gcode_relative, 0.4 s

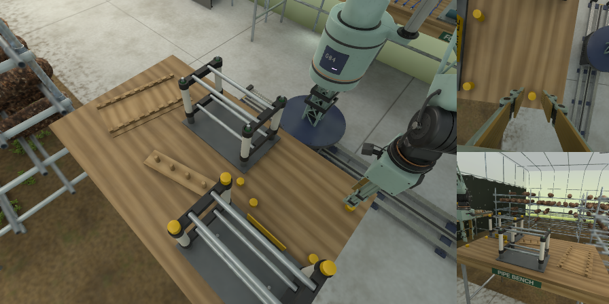R 769 420 91, 0 -2 -100, -100 0 0, 49. Camera 1248 312 777, -39 -36 -85, -69 72 1

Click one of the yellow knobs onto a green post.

G91 G1 X0.6 Y17.4 Z-14.2 A0.2 B0.6 C-0.2 S48.5
